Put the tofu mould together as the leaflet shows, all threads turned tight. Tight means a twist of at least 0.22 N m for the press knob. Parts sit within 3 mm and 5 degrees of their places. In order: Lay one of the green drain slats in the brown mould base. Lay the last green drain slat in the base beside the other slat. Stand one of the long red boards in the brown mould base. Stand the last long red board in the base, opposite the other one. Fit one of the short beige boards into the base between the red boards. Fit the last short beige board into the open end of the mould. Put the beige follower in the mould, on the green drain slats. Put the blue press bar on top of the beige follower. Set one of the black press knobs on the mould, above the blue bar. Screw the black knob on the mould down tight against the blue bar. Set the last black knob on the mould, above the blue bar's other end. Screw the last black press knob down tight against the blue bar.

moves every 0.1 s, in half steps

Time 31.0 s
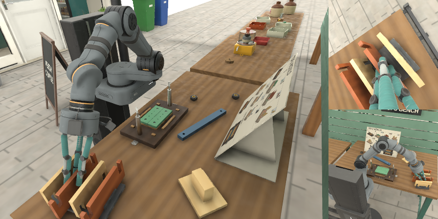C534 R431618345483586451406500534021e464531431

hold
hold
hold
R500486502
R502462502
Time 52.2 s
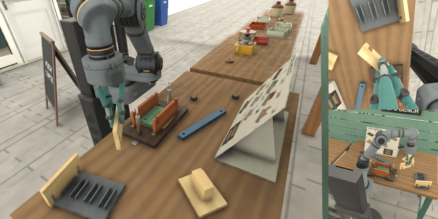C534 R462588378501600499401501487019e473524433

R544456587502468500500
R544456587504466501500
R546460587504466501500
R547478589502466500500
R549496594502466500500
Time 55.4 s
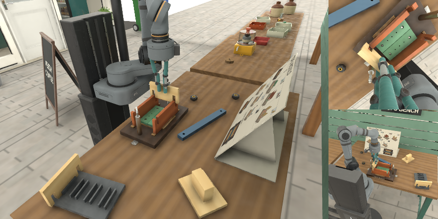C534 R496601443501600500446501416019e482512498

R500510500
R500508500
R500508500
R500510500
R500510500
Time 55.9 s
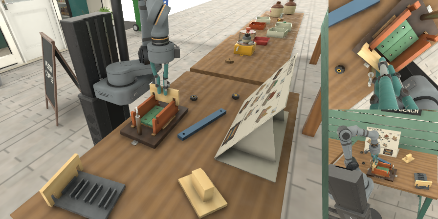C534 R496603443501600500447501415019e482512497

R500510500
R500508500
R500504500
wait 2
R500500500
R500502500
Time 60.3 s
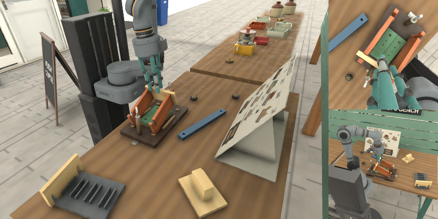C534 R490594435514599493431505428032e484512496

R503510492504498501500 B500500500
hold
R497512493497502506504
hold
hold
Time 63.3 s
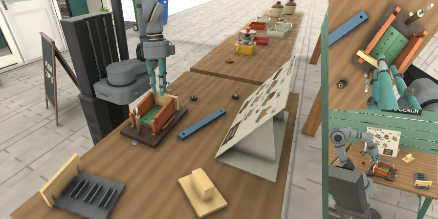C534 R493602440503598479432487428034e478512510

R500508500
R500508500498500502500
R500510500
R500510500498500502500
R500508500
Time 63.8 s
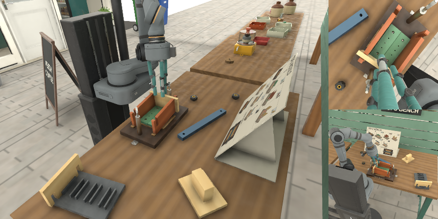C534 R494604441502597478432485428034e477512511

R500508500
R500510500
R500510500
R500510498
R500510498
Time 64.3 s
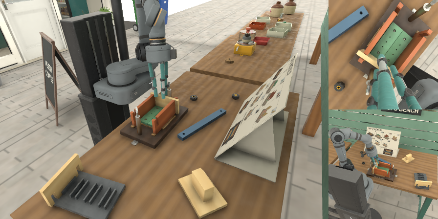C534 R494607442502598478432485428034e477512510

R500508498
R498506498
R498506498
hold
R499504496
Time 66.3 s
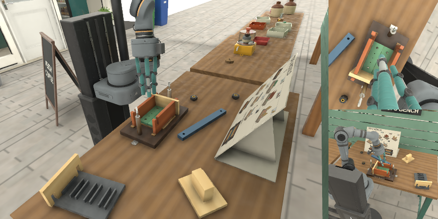C534 R481595426501597476418487445034e479512503

R436480422496528497500
R436480422496528497500
R438482422497528495500
R438486422497530495500
R436492422497530495500
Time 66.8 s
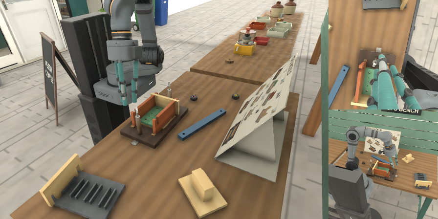C534 R463590405498597475405490469034e480513482

R436498422497528495500
R437504420496528497500
R439506420496528497500
R439506420497528495500
R439506420497530495500
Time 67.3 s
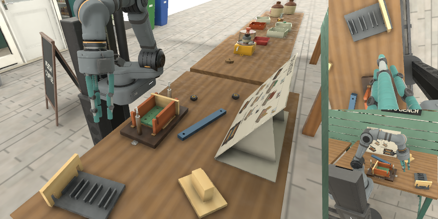C534 R446591383495597475400494496034e473518458

R437506420497530495500
R436506422497528495500
R439506420495528495500e457536418
R439506420495528495500
R440508425496528497500
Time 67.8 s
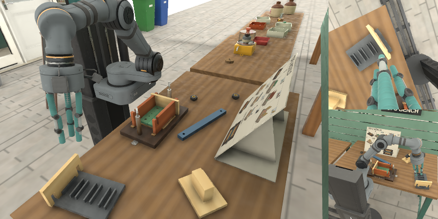C534 R428593362493597476403499524034e462526434

R448522434496524497500
R460534448496518497500
R478540472
R495538491498502500500
R502524500
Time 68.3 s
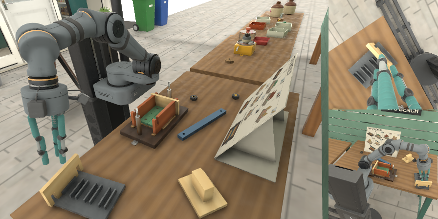C534 R421602352492597476406500535034e455533422

hold
hold
hold
R499518496
R497538491
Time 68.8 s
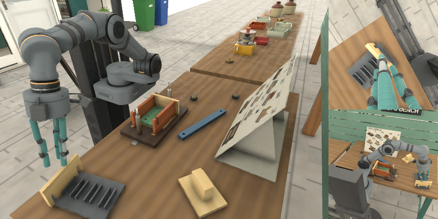C534 R421605352491597475406500534034e455534422

R498550489
R498552487
R498544489
R495532491
R499516496
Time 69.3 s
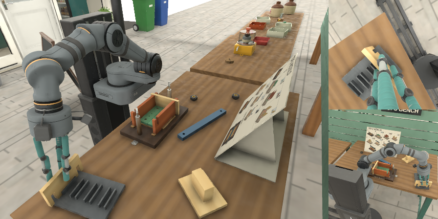C534 R420616349491597476406500535034e454540419

hold
hold
R500500500
R500502500500500500476
hold
hold
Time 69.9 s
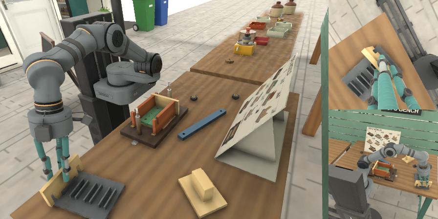C534 R420616349491597475406500534028e454540419

hold
hold
hold
hold
hold
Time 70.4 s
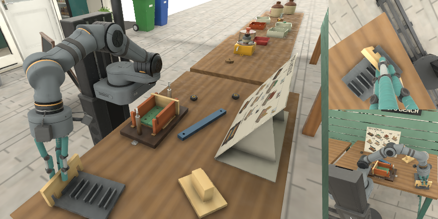C534 R420616349491597475406500534019e454540419

R500494500
R498472500
R500448502
R512432512500492500500
R526430527500482500500e513468529
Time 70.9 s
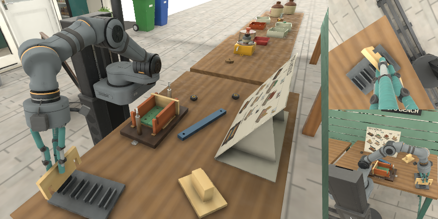C534 R421607350492596475405500532019e454535421

R539446543500474500500
R550464553500468500500
R553470558502466500500
R555472560502464500500
R553474558502464498500
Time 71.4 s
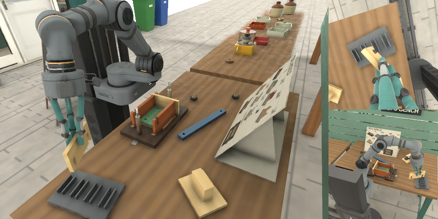C534 R434595364499596473400500503019e462526436

R555474558502464498500
R553472558502464500500
R555472560502464500500
R555472560502464500500
R553474560502464500500
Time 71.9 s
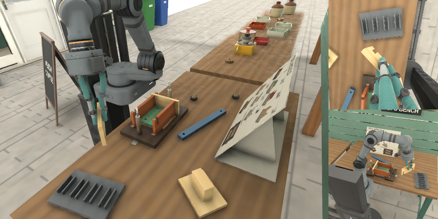C534 R449588380508596474405500469019e469519452

R553474560504464501500
R553474558504464499500
R553472558502464498500
R553472560502464500500
R555474560502464500500
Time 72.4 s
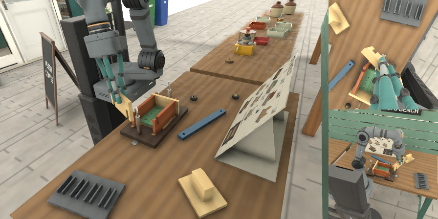C534 R463580396516596478420499439019e476515465

R555482558502464500500
R551508558502464500500e508494546
R549536555502466498500
R537556543502474500500
R526566527500484500500
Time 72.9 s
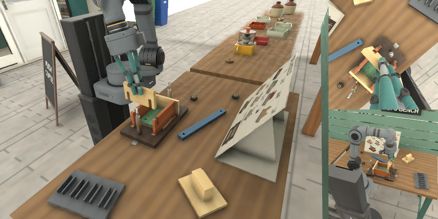C534 R477585411522596485443500418019e479513477

R514560513500492500500
R503544505
R500522500
hold
R500500500
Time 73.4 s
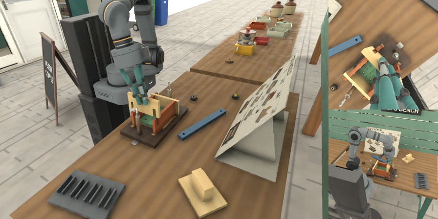C534 R479595412522596485446500416019e479513478

hold
hold
R500502500500498498500
R500506500
R500510500
R500510500502500500500
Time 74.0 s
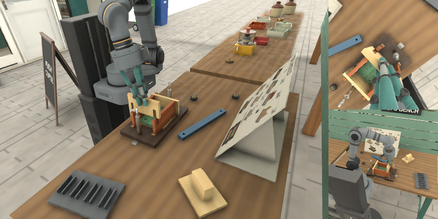C534 R479596412523596486447501415019e478513477

R500508500
R500508500
R500510500
R500510500
R500510500
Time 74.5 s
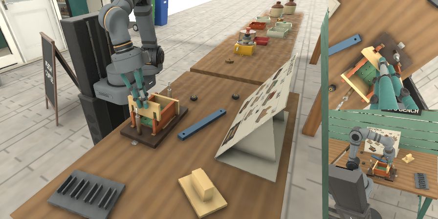C534 R479599412523596487447501415019e478514476

R500510500
R500510500
R500508500
R500508500
R500510500
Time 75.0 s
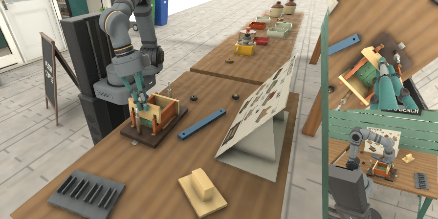C534 R479602412523596487447501415019e478514476

R500510500
R500510500
R500510502
R498508502
R498504500
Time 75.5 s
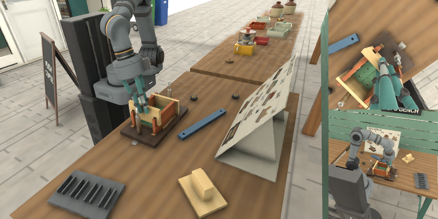C534 R479605412523596487447501415019e477514475

hold
hold
hold
R500502500
R500504500
R500508500
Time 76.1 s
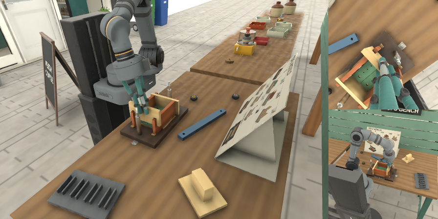C534 R479605412523596487447501415019e477514475

R500510500
R500510500
R500510500
R500510500
R500510500
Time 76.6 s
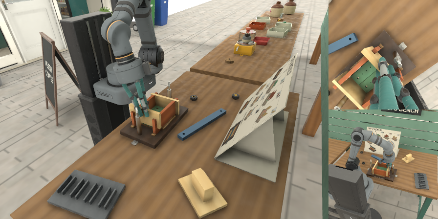C534 R479608412523596487447501415019e477515474

R500510500
R500510500
R500510500
R500510500
R500510500
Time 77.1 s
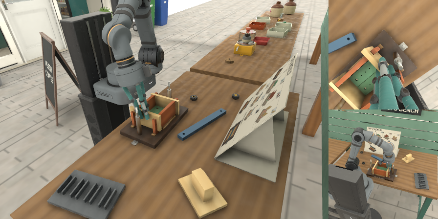C534 R479611412523596487447501415019e476515473

R500510500
R500510500
R500510500
R500510500
R500510500
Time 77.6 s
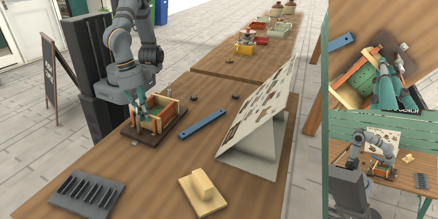C534 R479614412523596487447501415019e476516472

hold
hold
R500500500
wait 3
R500500500500500500510
hold
hold
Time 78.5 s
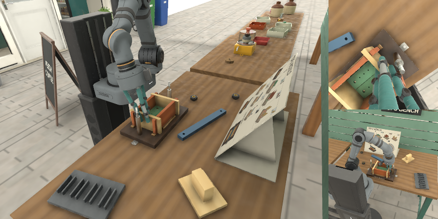C534 R479614412523596487447501415028e476516472

hold
R500498500
R500478500
R500452500
R500428500
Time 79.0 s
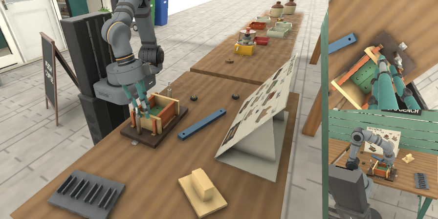C534 R479607412523596486447501415029e477515474

R500414498
R509416483498504498500
R523428463495510495500
R539458440491516492500
R552492420490522490500
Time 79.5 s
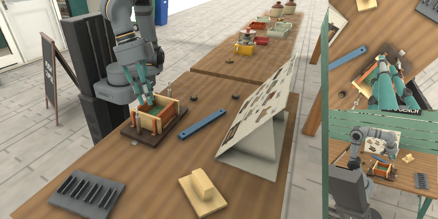C534 R484590402525595480439499421029e480513475

R558510411488526488500
R558512409486528487500
R558510409484528487500
R558512409484528487500
R559512407484528487500
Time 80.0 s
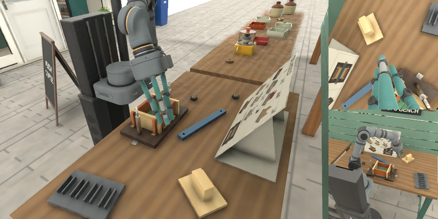C534 R500593378527589463421498439029e482517464

R559510407484528489500
R558510409484528489500
R558512411484526487500
R550524423486524487500
R539538440489518492500
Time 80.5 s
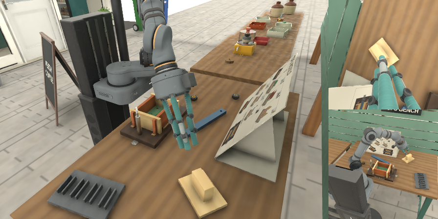C534 R514598355523581447409500460029e488523452

R525544464493510495500e516532476
R511544484
R500530498496502497500
hold
hold
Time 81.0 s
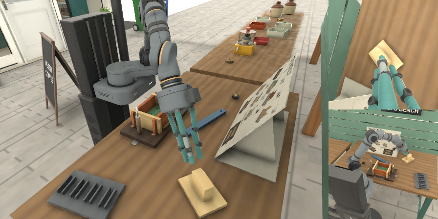C534 R516606352523579444407501463029e490528448

hold
R500502498500500500530
hold
hold
hold
hold
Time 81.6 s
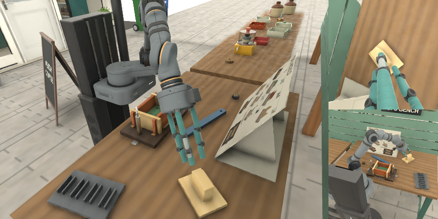C534 R516606351523579444407501463049e490528448

hold
hold
R503510494
R507524485
R510536475
